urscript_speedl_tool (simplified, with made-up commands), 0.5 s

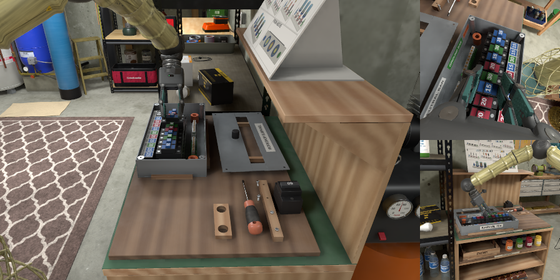R -123 433 921, 2 82 -58, -100 0 -3, 41. Camera 558, 0 50 86, 100 -1 0

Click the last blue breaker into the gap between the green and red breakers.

speedl(in_tool([-0.021, -0.001, 0.032, 0.00, 0.00, 0.00]), a=5)
rq_move(186)
